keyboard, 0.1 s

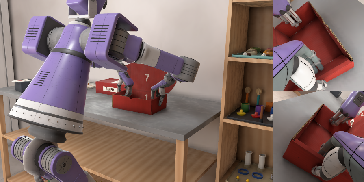R 119 387 1466, 2 100 2, -84 0 54, 4, tips 15 35 124, 22 53 123, 5 54 121, -11 43 54. L -80 371 1590, -27 95 16, -82 -31 48, 23, tips 15 -25 124, 23 -63 124, 6 -64 124, -10 -43 57. Base. Camera 433, 0 21 98, 100 -1 0

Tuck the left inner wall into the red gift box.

R> x4 L> a1 f6 x12 thumb 0 2 1 middle 0 -1 1
